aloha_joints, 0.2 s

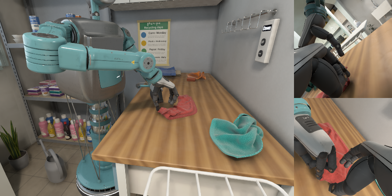R joints 84 47 -90 103 80 -43 12, 504 -112 908, -10 12 -99, 67 74 3, 53, tips 15 12 124, 21 81 126, 4 81 125. L joints 36 17 -59 103 19 -35 16, 469 -96 865, 31 -42 -85, -51 68 -53, 0, tips 21 -44 80, 18 -48 125, 6 -44 75. Torso joints 293. Base. Camera 707 -697 1163, -41 84 -36, 90 43 -2
[0.633, 0.293, -1.025, 1.798, 0.325, -0.609, 0.277, 0.00, 0.021, -0.044, 0.080, 0.018, -0.048, 0.125, 0.006, -0.044, 0.075, 1.472, 0.813, -1.575, 1.798, 1.402, -0.750, 0.201, 0.56, 0.015, 0.012, 0.124, 0.021, 0.081, 0.126, 0.004, 0.081, 0.125, 0.293, 0.000, 0.000, 0.000]

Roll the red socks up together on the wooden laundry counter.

[0.633, 0.293, -1.025, 1.798, 0.324, -0.609, 0.277, 0.00, 0.021, -0.045, 0.080, 0.018, -0.048, 0.125, 0.006, -0.044, 0.074, 1.405, 0.900, -1.556, 1.872, 1.339, -0.607, 0.211, 0.55, 0.015, 0.012, 0.124, 0.021, 0.081, 0.126, 0.005, 0.081, 0.125, 0.293, 0.000, 0.000, 0.000]
